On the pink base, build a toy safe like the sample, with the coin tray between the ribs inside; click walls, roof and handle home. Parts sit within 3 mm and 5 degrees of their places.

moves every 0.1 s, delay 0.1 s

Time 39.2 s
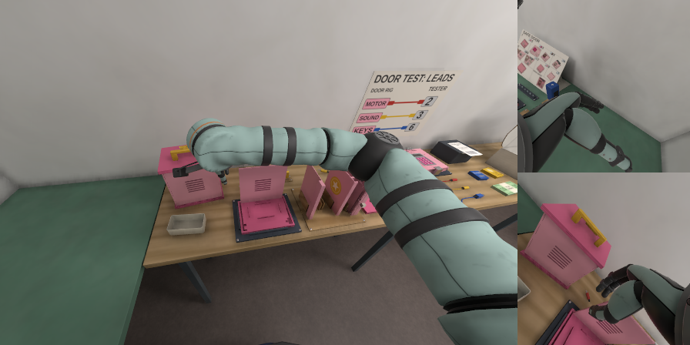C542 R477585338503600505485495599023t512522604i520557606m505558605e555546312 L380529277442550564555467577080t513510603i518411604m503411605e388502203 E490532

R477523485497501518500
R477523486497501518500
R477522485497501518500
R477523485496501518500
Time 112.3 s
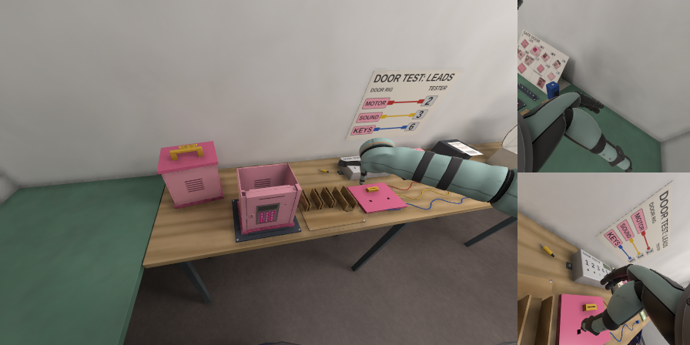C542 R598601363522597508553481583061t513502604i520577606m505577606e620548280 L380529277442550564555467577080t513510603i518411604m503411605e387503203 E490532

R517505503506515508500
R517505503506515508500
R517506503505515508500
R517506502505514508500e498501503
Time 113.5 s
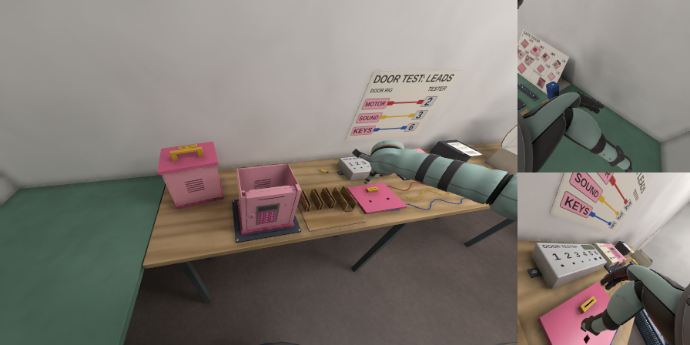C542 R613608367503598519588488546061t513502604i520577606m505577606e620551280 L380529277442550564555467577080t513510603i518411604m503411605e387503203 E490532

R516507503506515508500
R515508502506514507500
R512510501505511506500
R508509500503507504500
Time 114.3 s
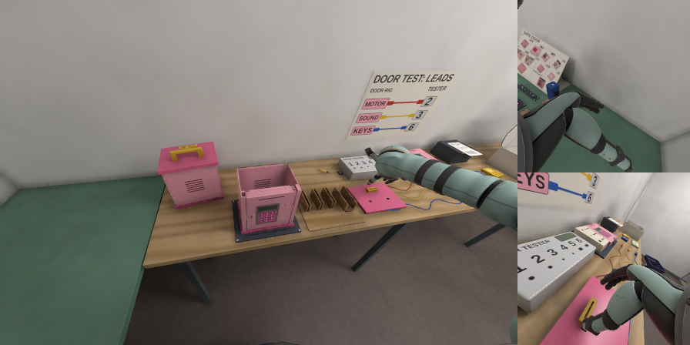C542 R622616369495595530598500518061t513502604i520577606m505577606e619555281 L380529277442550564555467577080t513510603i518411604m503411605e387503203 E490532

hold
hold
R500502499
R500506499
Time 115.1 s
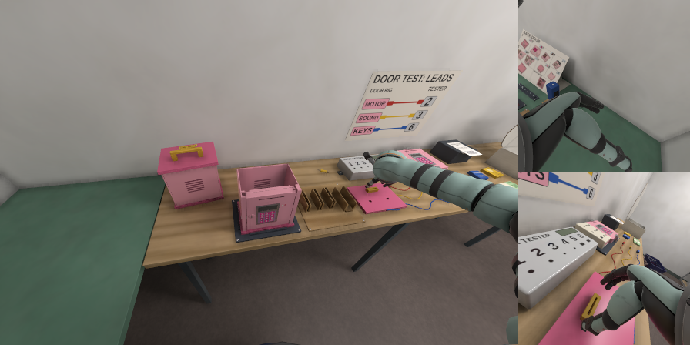C542 R622621370494595530598500518061t513502604i520577606m505577606e618558282 L380529277442550564555467577080t513510603i518411604m503411605e387503203 E490532

R499510499
R500505499
R500501499
hold
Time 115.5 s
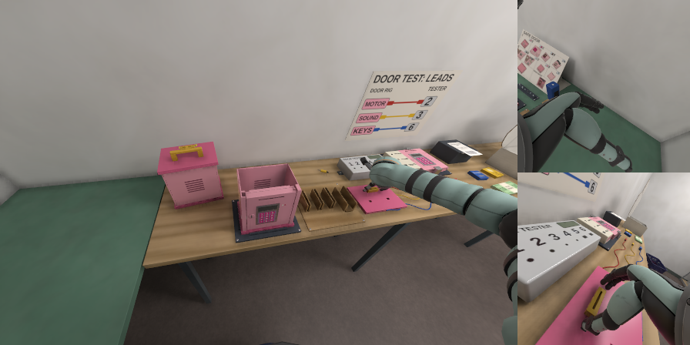C542 R622626370494595530598500518061t513502604i520577606m505577606e617561283 L380529277442550564555467577080t513510603i518411604m503411605e387503203 E490532

hold
Rt500504500i500499500m500497500
Rt500506500i500496500m500495500
Rt500506500
Rt500505500i500496500m500495500
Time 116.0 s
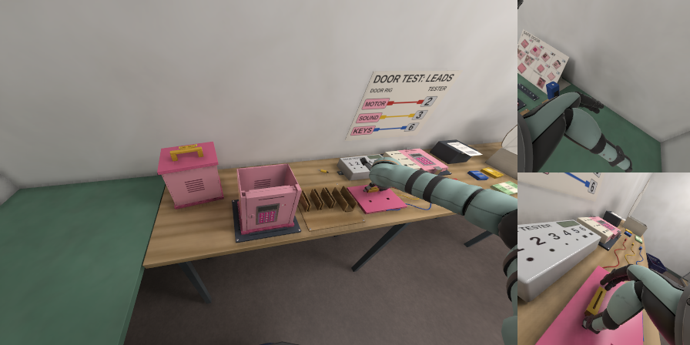C542 R622627370494595530598500518055t513506604i520575606m505574606e617561283 L380529277442550564555467577080t513510603i518411604m503411605e387503203 E490532

Rt500505500i500496500m500495500
Rt500505500i500496500m500495500
Rt499500500i500496500m500495500
Rt500499500i500496500m500499500
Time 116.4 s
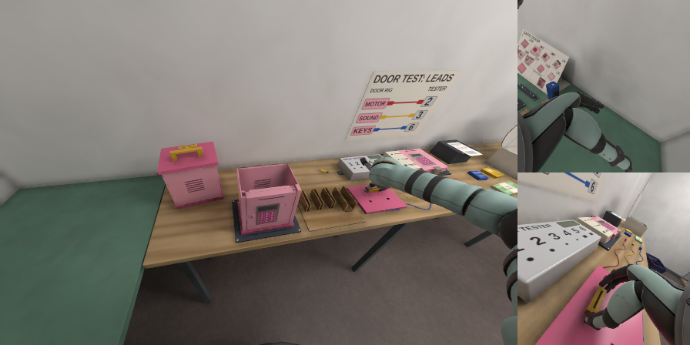C542 R622626370494595530598500518046t513510604i520569606m505569606e618561283 L380529277442550564555467577080t513510603i518411604m503411605e387503203 E490532

Ri500496500
Ri500495499
Rt500505500i500498500m500497499
Rt501517498i500494499m500492498
Rt502527495i499490499m500487497
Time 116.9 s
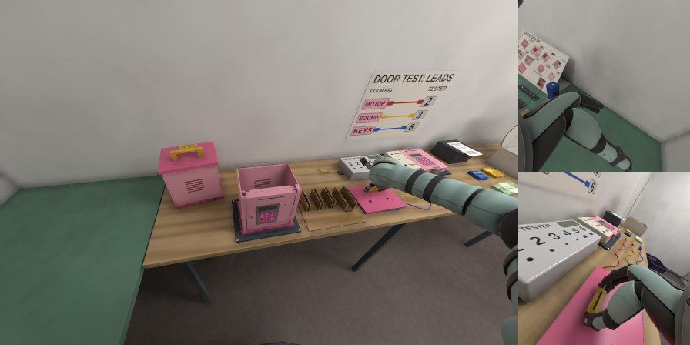C542 R622627370494595530598500518045t513509604i520567605m505567605e617561283 L380529277442550564555467577080t513510603i518411604m503411605e387503203 E490532

Rt502528494i499487498m500487497
Rt502528493i499486497m500485496
Ri499485497
hold
Rt502528493
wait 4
Rt501528493
hold
Rt500528493
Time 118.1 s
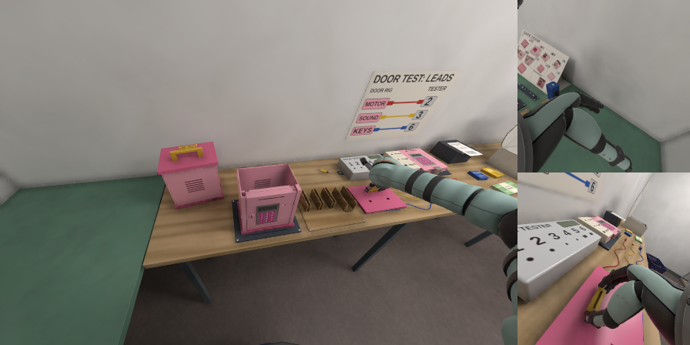C542 R622627370494595530598500518042t513511604i520566605m506566605e617561283 L380529277442550564555467577080t513510603i518411604m503411605e387503203 E490532

hold
hold
hold
hold
R500496499
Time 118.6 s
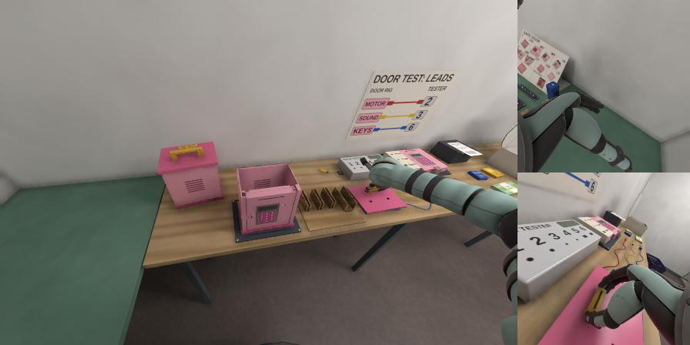C542 R622627370494595530598500518042t512512604i520566605m506566605e617561283 L380529277442550564555467577080t513510603i518411604m503411605e387503203 E490532

R500492499
R499484499
R499476499
R500468498
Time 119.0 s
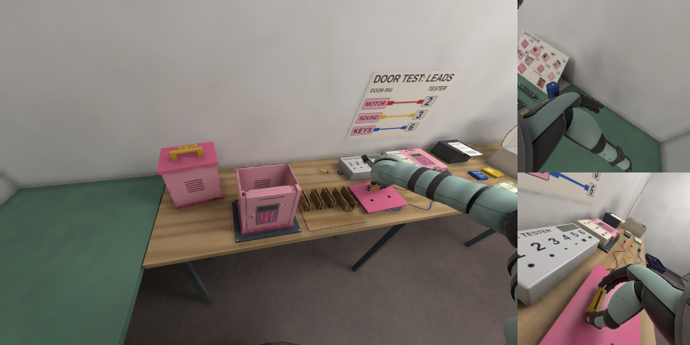C542 R622622369494595530598500518042t511512604i520566605m506567605e618559282 L380529277442550564555467577080t513510603i518411604m503411605e387503203 E490532

R500465498
R500472499
R499481500
R499490499
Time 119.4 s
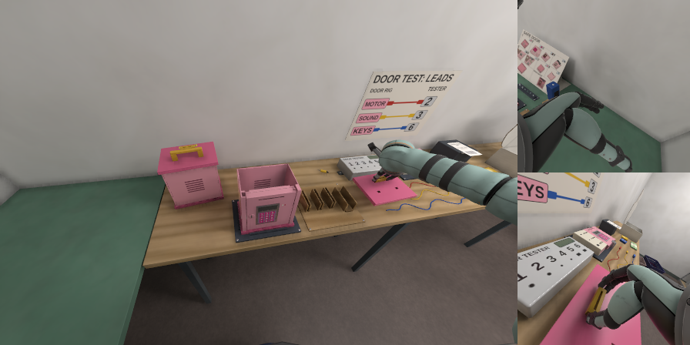C542 R622610370495595530598500518042t511512604i520566605m506567605e620554281 L380529277442550564555467577080t513510603i518411604m503411605e387503203 E490532

hold
hold
hold
R498492498500498500500
R496486497500496500500
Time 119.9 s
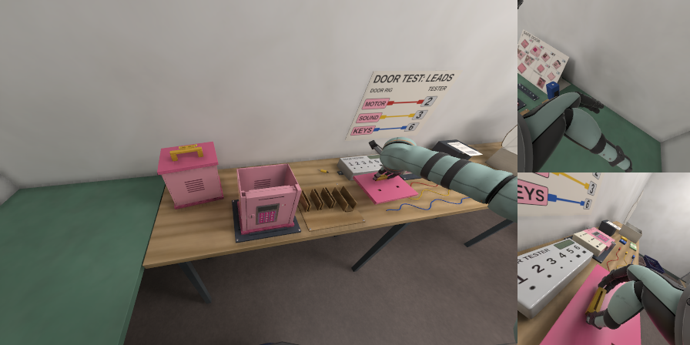C542 R622609369494595530598500518042t511512604i520566605m506567605e620553280 L380529277442550564555467577080t513510603i518411604m503411605e387503203 E490532

R490483495500492500500
R484482494500487500500
R481483493500484500500
R479486492500483500500
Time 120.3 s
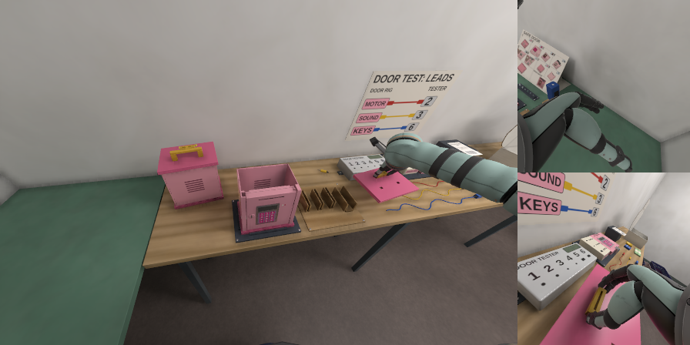C542 R618603368491595530595500530042t511512604i520566605m506567605e622549277 L380529277442550564555467577080t513510603i518411604m503411605e387503203 E490532

R478488492500482500500
R478489492500482500500
R478489491500482501500
R478488491500481501500
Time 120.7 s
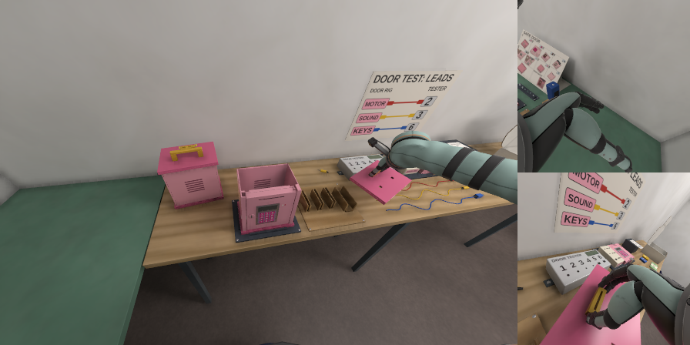C542 R608598365484595526584499554042t510512604i520566605m506567605e624545272 L380529277442550564555467577080t513510603i518411604m503411605e387503203 E490532

R478488492499481500500
R478489492499481500500
R477489492500481501500
R477488492500482501500
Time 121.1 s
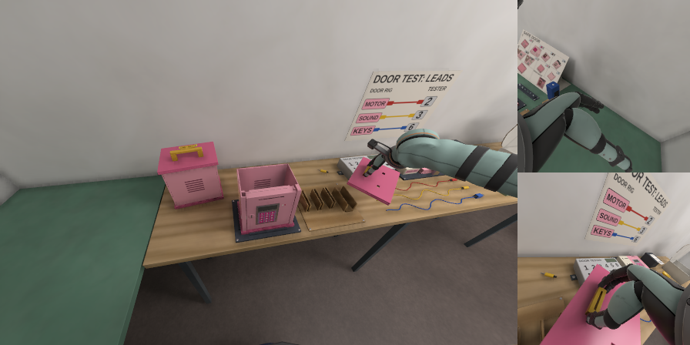C542 R598594362477595520565500576042t510512604i520566605m506567605e626541268 L380529277442550564555467577080t513510603i518411604m503411605e387503203 E490532

R478488492500482500500
R478488492500481500500
R477488492500481501500
R477488492500482501500
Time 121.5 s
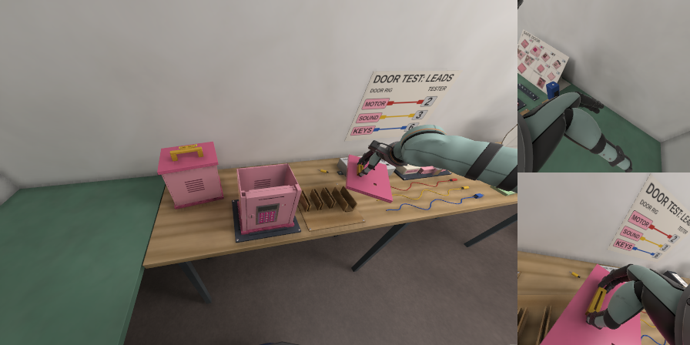C542 R588590358473595513541500591042t510512604i520566605m506567605e627539266 L380529277442550564555467577080t513510603i518411604m503411605e387503203 E490532

R478489492500482500500e499497501
R478489493500481500500e498497503
R478489492500481500500
R477488492500482501500
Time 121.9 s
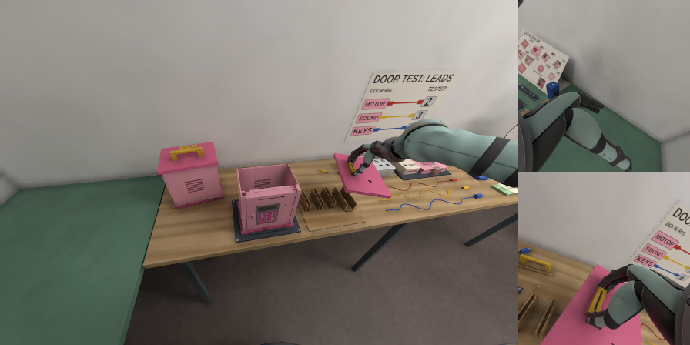C542 R578586355470595505514500599042t510512604i520566605m506567605e626537266 L380529277442550564555467577080t513510603i518411604m503411605e387503203 E490532

R477488492499482501500
R477489492500482500500
R477489492500481500500
R477488492500481500500
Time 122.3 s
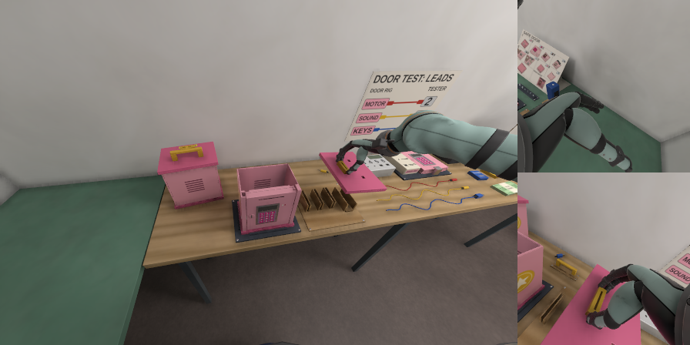C542 R568582352470595496486500599042t510512604i520566605m506567605e625538268 L380529277442550564555467577080t513510603i518411604m503411605e387503203 E490532

R476488492501482500500
R476489492501482499500
R476488492500482499500
R476488492500482500500
